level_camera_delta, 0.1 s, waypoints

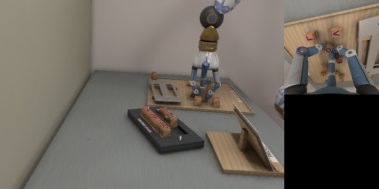R 225 312 974, 1 100 0, -74 0 67, 14, tips 0 -26 147, 7 5 147, -8 6 146. Base. Camera 347, 2 32 95, 100 -6 0

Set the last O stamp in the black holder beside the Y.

R500485500500499500486t500506498i498496498m503495498 B500500500
